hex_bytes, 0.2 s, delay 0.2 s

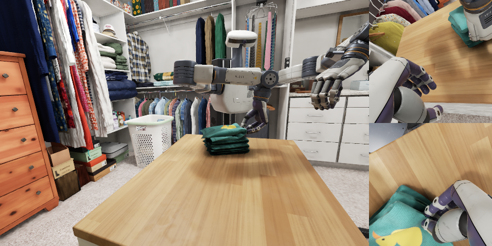R 242 200 691, -76 64 -4, 64 76 3, 0, tips 16 42 123, 22 54 127, 3 48 126, -13 47 122, -27 49 109. L 443 84 525, -1 100 0, 99 1 12, 28, tips 15 -26 124, 21 -69 126, 4 -69 125, -12 -68 121, -28 -71 109. Base. Camera 282, -1 22 98, 100 5 0

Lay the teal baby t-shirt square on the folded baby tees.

8008037E5800800800DD37BF54090D827A5A89A7E89BF8597F396C80F7F196C80F800800800800800800B51800800800800800800800800800800800800800800800800800800
